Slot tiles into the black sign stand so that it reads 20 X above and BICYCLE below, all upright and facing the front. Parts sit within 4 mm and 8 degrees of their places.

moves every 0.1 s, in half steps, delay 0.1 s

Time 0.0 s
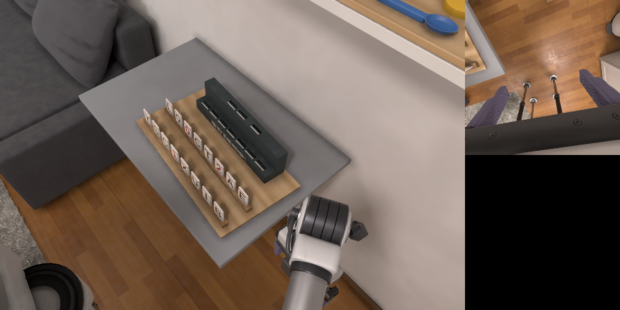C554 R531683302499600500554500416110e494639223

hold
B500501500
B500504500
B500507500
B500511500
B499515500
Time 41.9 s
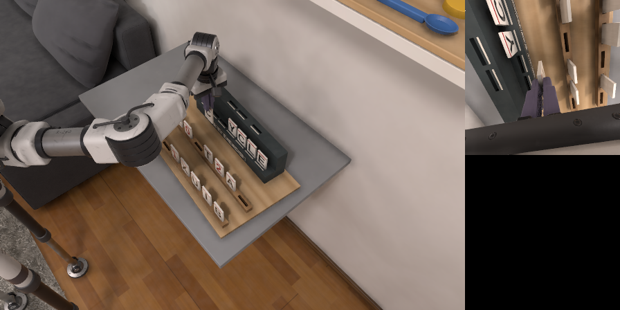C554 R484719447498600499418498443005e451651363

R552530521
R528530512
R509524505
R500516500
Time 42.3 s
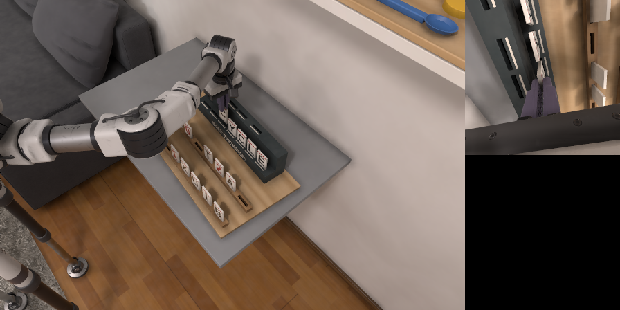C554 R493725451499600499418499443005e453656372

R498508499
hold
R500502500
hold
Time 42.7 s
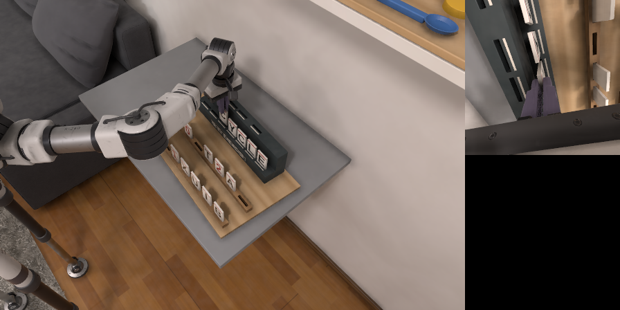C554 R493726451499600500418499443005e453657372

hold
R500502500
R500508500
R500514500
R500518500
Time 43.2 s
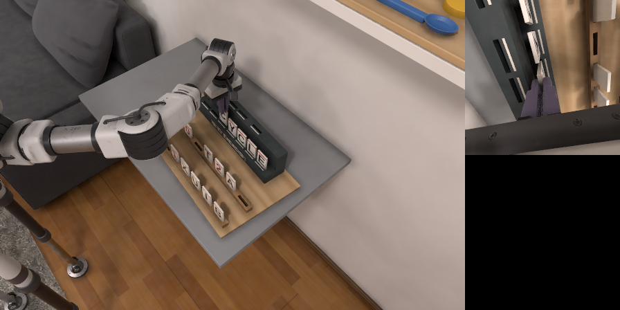C554 R493727451499600500418499443005e453658372

R501520498
R500520500
R500512500
hold
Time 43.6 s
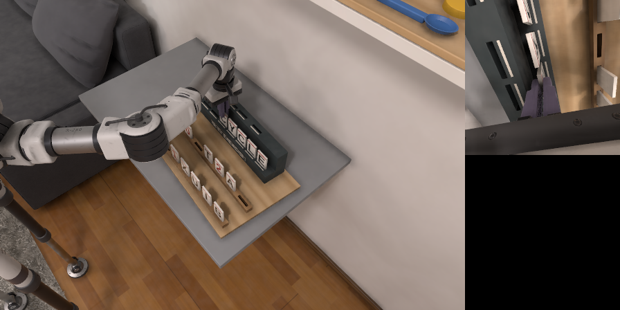C554 R493731451499600499418499443005e453660372

hold
R500502500500502500510
R500502500500502500507
R500502500500500500500
hold
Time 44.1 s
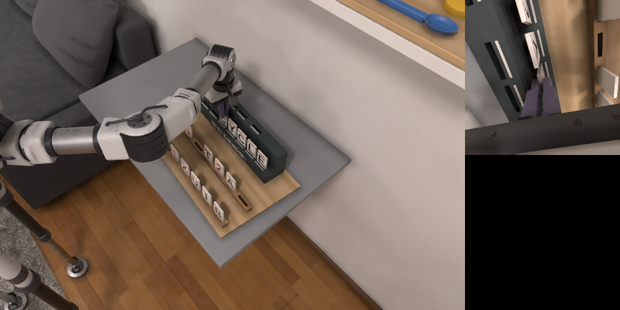C554 R493732451499600500417499444005e453660372

hold
hold
R500488500
R500464500
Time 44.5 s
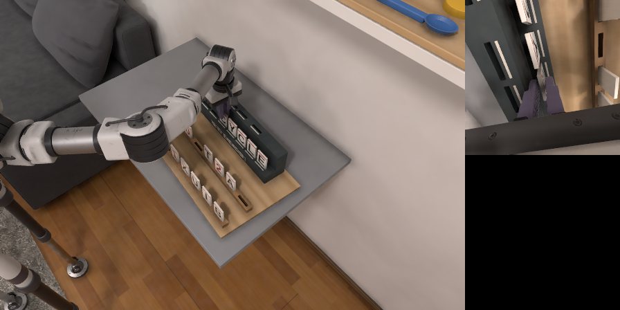C554 R493732451499600500417499444012e453660372

R498440496500500500509
R497420488
R495428468
R490456436
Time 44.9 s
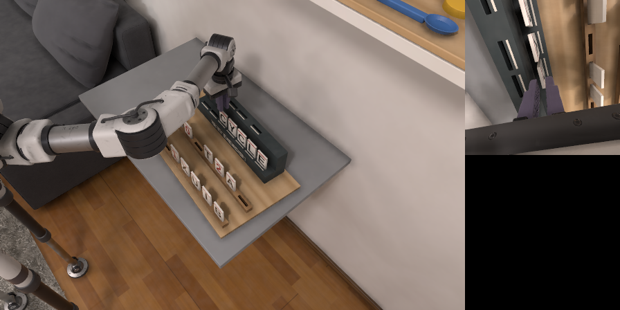C554 R493718449500600500418499443012e452652368

R486488412
R485510403
R485518403
R483520402
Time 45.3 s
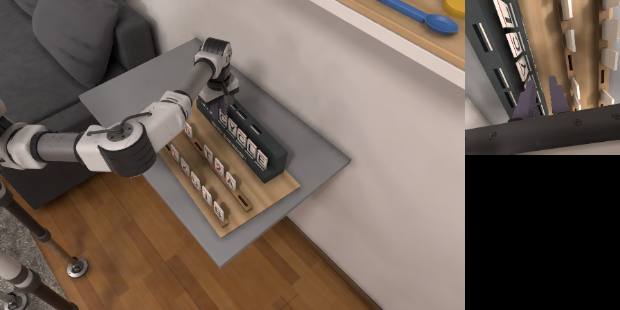C554 R490715432500600500417500444021e448650353

R483520402
R483522402
R483522402
R485520401
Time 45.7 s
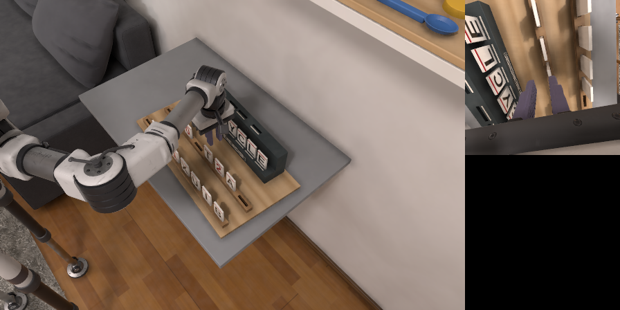C554 R486720411500600500417500444021e441651335

R483520402
R484520405
R488520416
R490522433
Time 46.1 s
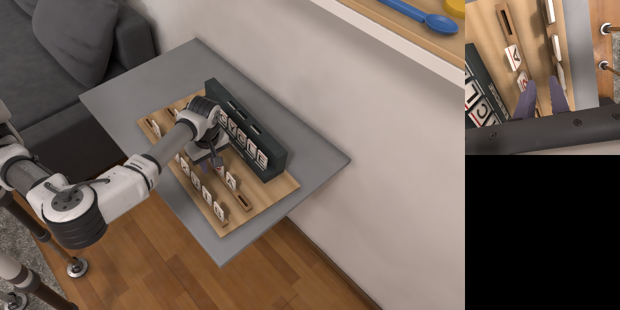C554 R483724390499600500417500444021e430652318

R492524455
R498524480
R501520496
R500512500
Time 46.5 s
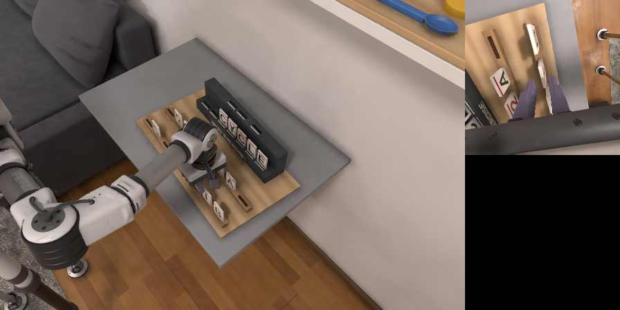C554 R481729380499600500417500444021e425654312

R500504500
hold
hold
R499516502
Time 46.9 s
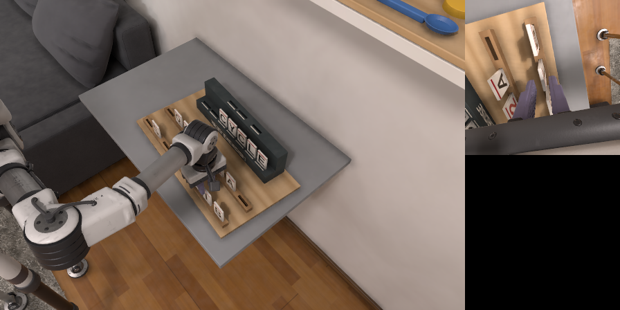C554 R481731380499600500417499444021e425655312

R499530502
R500530500
R500522500
R500512500
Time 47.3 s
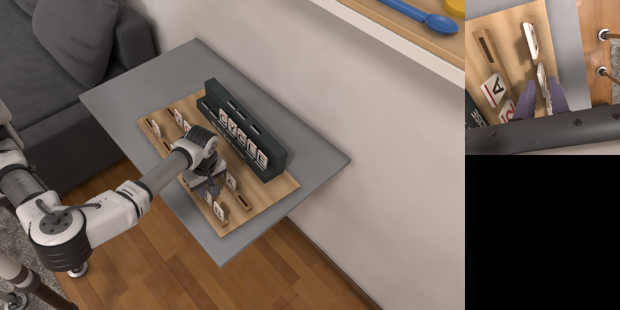C554 R481736380499600500417499444021e426657312

R500504500
hold
R500500500500498500479
hold
hold
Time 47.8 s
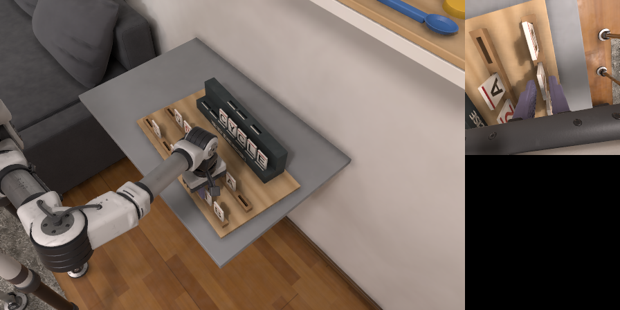C554 R481737380499600500418499443021e426658312

hold
hold
hold
R500496500
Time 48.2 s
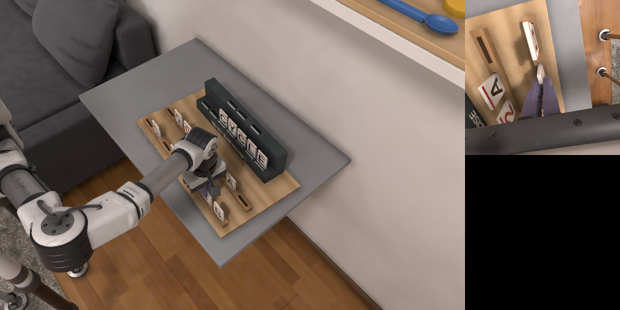C554 R481737380499600500418499443005e426658312

R500480500
R500460500
R500438503
R499422507
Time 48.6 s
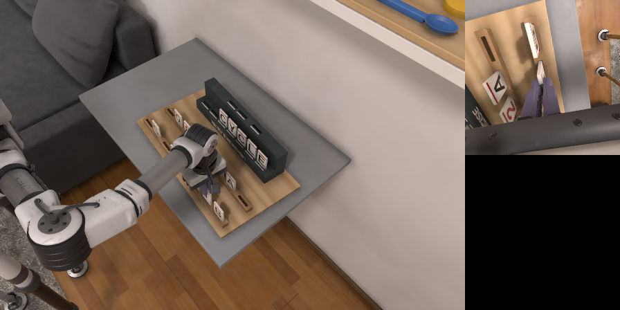C554 R481733380499600500418499443005e425656312

R499410520
R502410540
R503434569
R505462593
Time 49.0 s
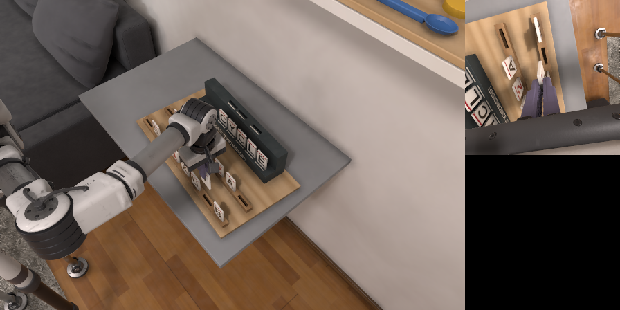C554 R481714385499600500418499443005e425646315

R506474605
R506478607
R506478607
R506478605
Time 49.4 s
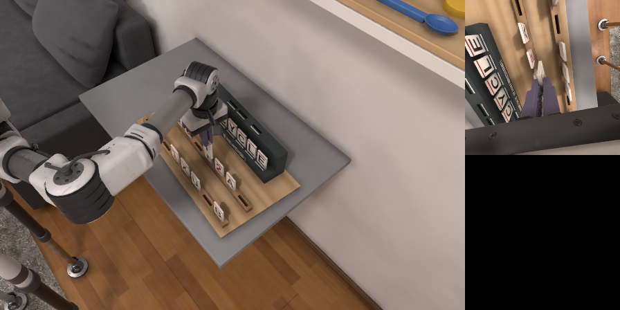C554 R483707406499600500418499443005e436643330

R506478605
R506478605
R505478606
R505478606
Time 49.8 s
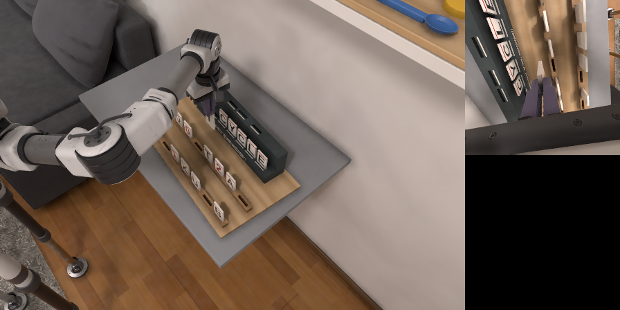C554 R484702429499600499418499443005e445641349

R506478605
R506486602
R505522583
R504564559
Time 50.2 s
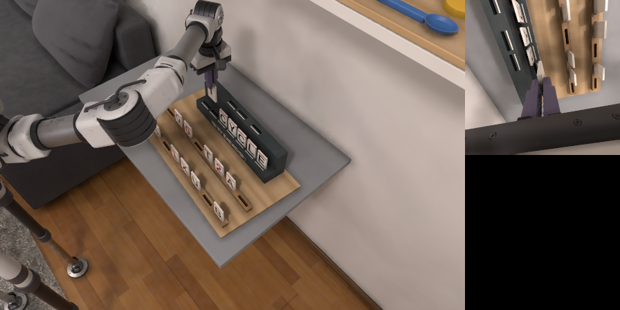C554 R485698452499600499418499443005e449641371

R504588534501502498500
R502592517
R501582506
R500566503
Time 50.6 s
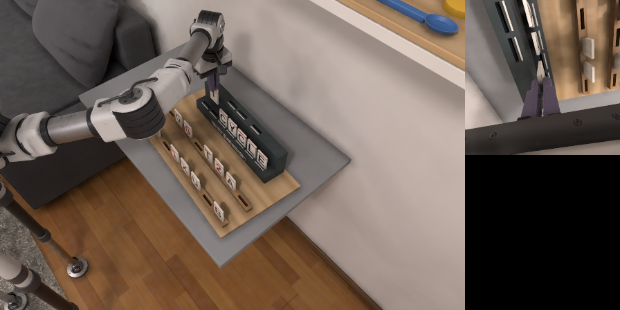C554 R486714461499600499417499444005e451650379

R500546500
R500528500
R500516500
R500506500
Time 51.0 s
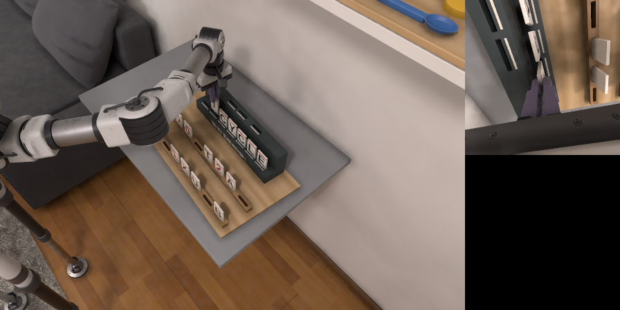C554 R486725461500600500417499444005e452655379

R500502500
hold
hold
R500504500
R500508500
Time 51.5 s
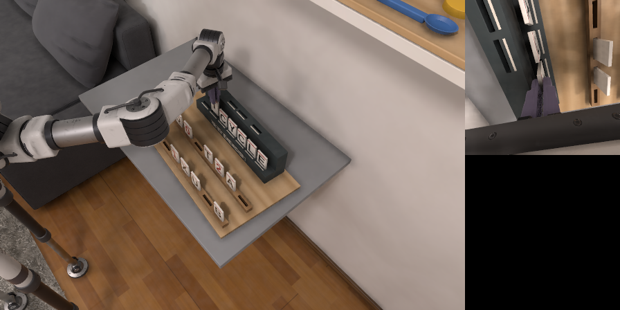C554 R486727461500600500417499444005e453656379

R500514500
R499518502
R500520500
R500520500
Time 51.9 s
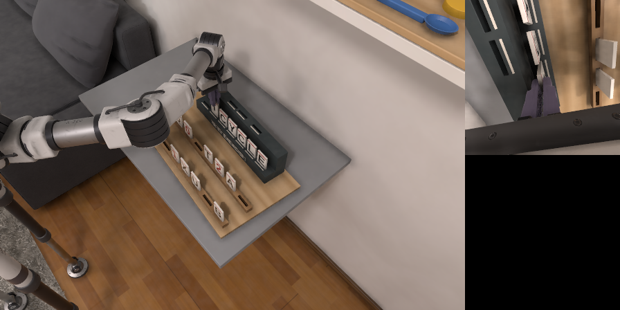C554 R486730462500600500417499444005e453657379

R500512500
hold
hold
R500502500500498500510
R500502500500498500507
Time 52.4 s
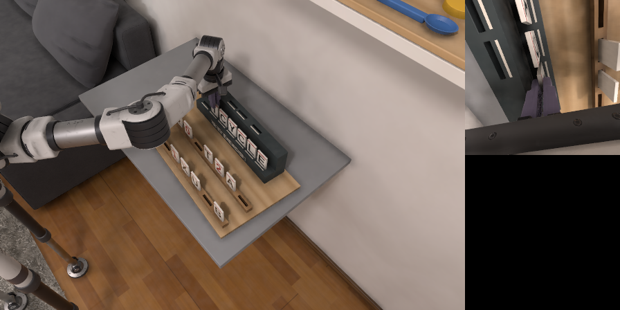C554 R486732462500600500417499444005e453658379

hold
hold
hold
hold
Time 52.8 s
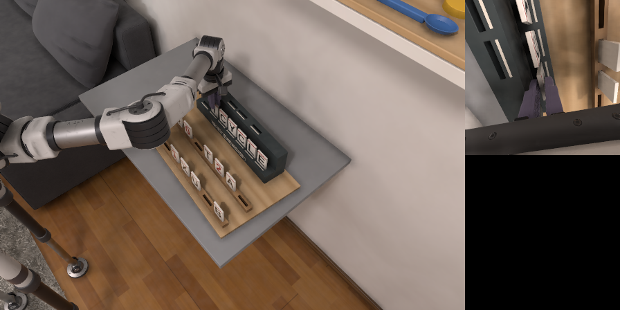C554 R486732461500600500418499443012e453658379

R500486500
R500464500
R499440494500500500509
R500420487
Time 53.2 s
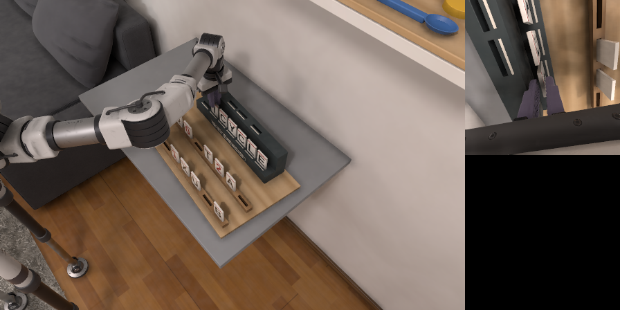C554 R486728462500600500418500443012e453657379

R502426466
R503454436
R503484413
R505504404
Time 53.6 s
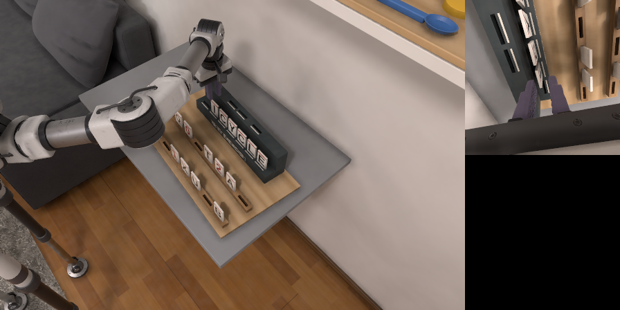C554 R486714454500600500418500443021e451649371

R506514400
R506516400
R506516400
R503516400
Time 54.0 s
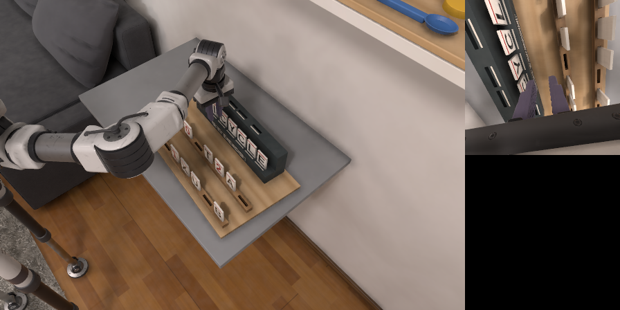C554 R487716432500600500418500443021e448648352

R504516398
R506516400
R506516400
R503516400
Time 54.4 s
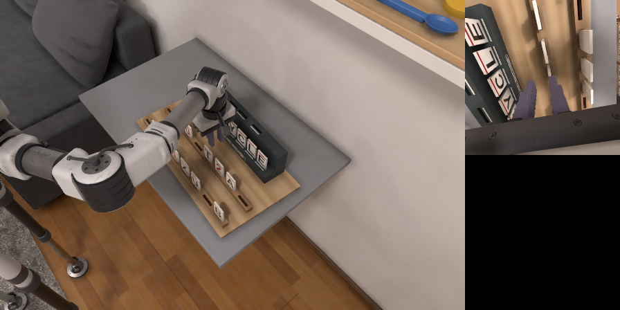C554 R488720410500600500418500443021e441649335

R504514398
R506514400
R506516403
R505516404
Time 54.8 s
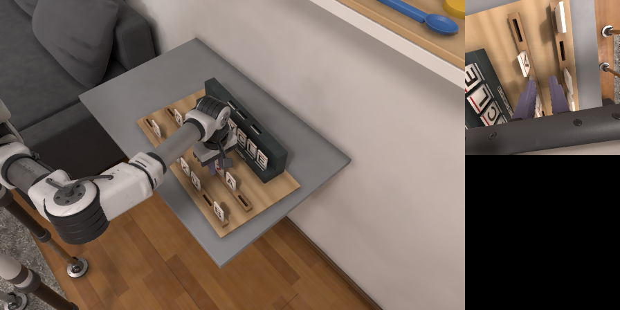C554 R489723388500600500418500443021e431651320

R503516413
R502520430
R502522456
R502522481
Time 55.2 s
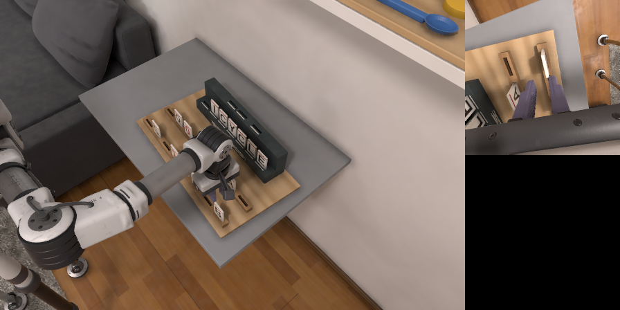C554 R490727370499600501418500443021e423653311

R501518496
R500512500
hold
hold
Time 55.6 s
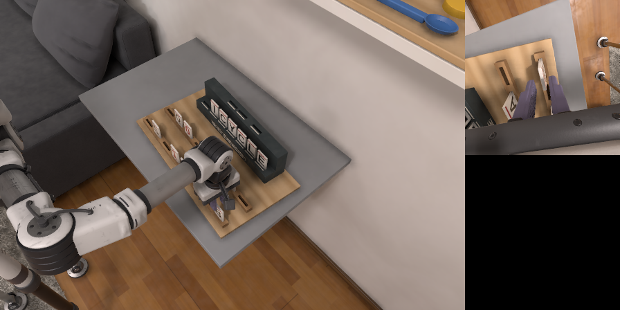C554 R490731367499600500418500443021e423655310

hold
R500516500
R499532502499502502500
R500532503
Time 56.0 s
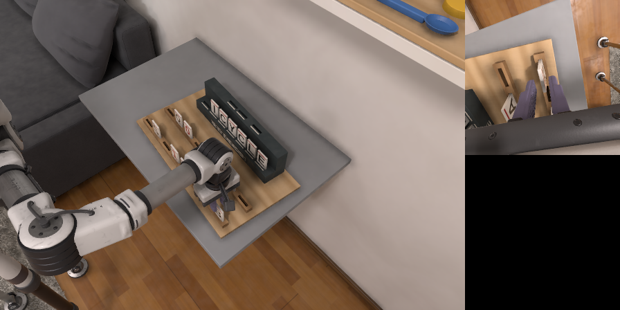C554 R490734367499600500418499443021e423656310

R502522501
R500512500
hold
hold
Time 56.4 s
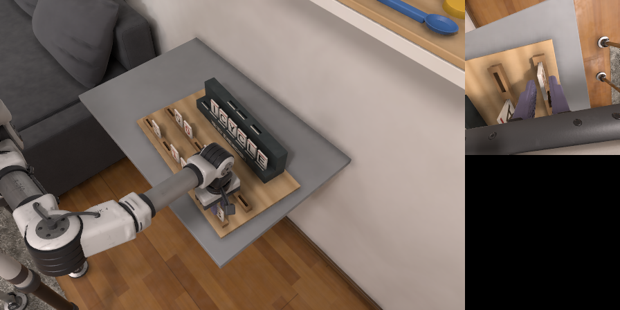C554 R490737367499600500417499444021e424658311

R500498500498500499479
hold
hold
hold
hold
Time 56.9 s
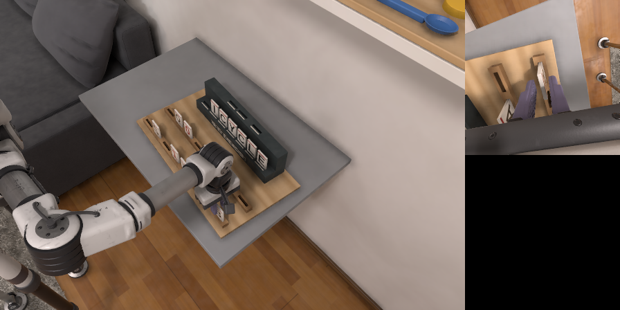C554 R490737367499600499417499444021e424658311

hold
R500498500
R500482500
R500460500
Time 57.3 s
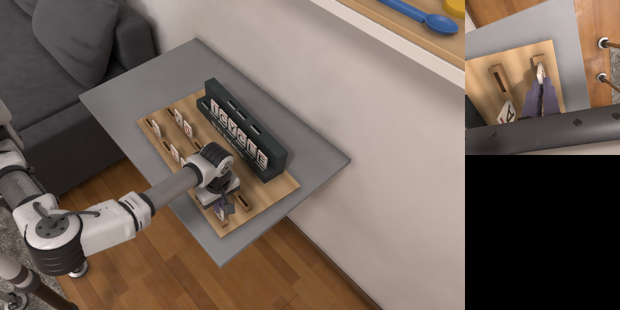C554 R490737367499600499417499444005e424657311

R498438506
R496426517
R495432545
R493446573
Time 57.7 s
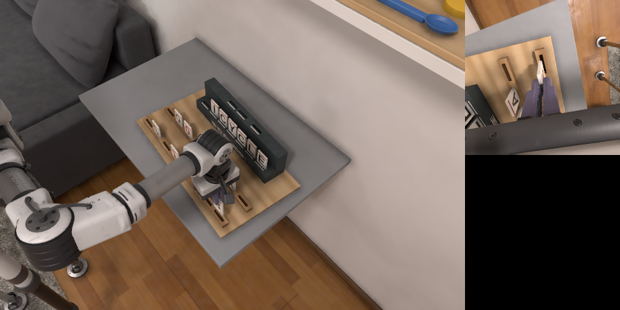C554 R489725369499600499417499444005e423651311

R490462592
R488472598
R488476598
R490476599
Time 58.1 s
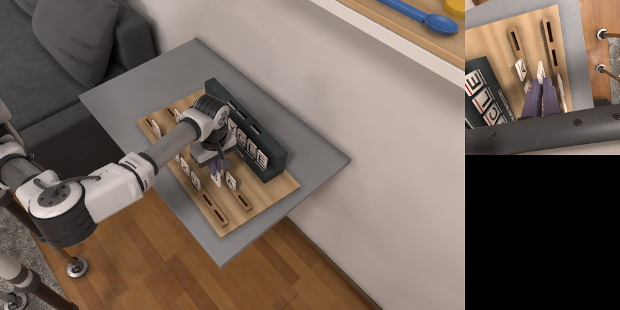C554 R488715387499600499417499444005e430646320

R489478601503500500500
R489478601
R490476599
R490476599
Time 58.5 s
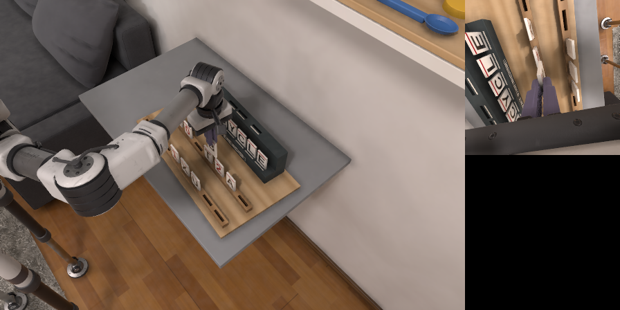C554 R485710409499600500417499444005e438643334

R488476598
R488476598
R490476599
R490478599
